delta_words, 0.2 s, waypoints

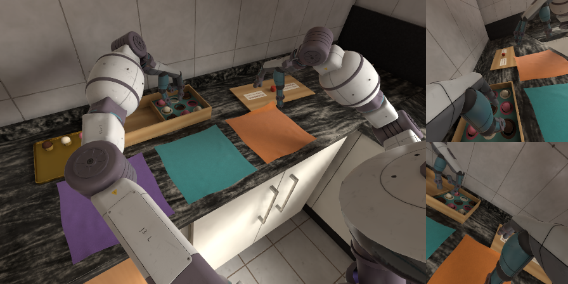R 248 491 793, 0 100 0, -48 0 88, 119, tips 21 -14 152, 30 130 154, 6 130 155. L -116 550 799, 18 97 -16, -64 -1 -77, 19, tips 21 -30 154, 23 -86 155, 8 -54 93. Base. Camera 662, 5 70 72, 100 -7 0

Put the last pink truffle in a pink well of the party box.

R left 1 tipaway 0 L left 37 up 1 near 16 ccw 8 tipleft 1 close 1t500500500i499500500m500500500 B500500500
